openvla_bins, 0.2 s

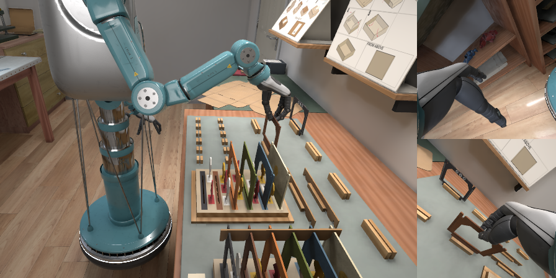R 201 -69 824, 1 87 49, 100 -3 5, 0, tips 15 39 124, 21 54 126, 4 55 125. L -344 -37 1534, -7 87 49, -97 5 -23, 96, tips 15 12 123, 21 -106 124, 4 -106 125. Base. Camera 1317, 5 -87 -49

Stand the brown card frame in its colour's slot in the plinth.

128 123 125 128 128 128 0 128 128 128 128 128 128 128 128 128 128 128 128 128 128 128 255 128 128 128 128 128 128 128 128 128 128 128 128
